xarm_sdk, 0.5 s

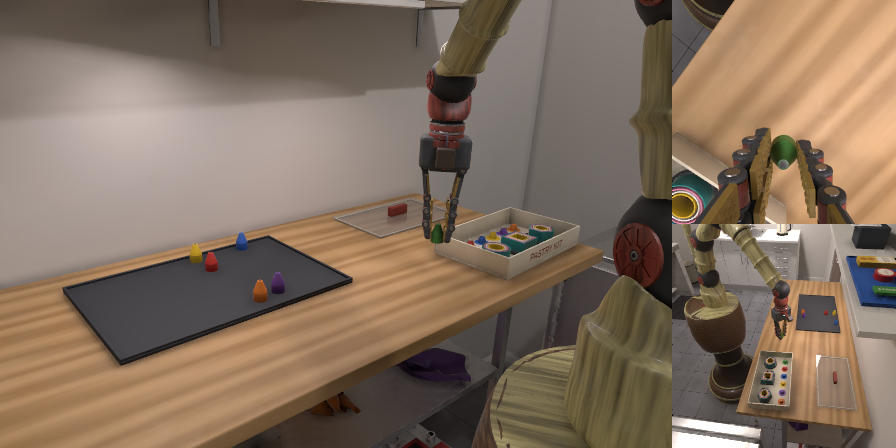R 374 -446 99, 0 2 -100, 95 31 0, 22. Base. Camera 125 512 446, 41 -85 -33, -90 -45 2
arm.set_servo_cartesian([374.0, -445.8, 98.8, 179.8, -1.1, 107.8])
arm.set_gripper_position(143)
base.move(0.0, 0.0, 0.0)

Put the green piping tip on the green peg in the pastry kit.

arm.set_servo_cartesian([367.1, -454.8, 91.0, 180.1, -0.8, 109.8])
arm.set_gripper_position(82)
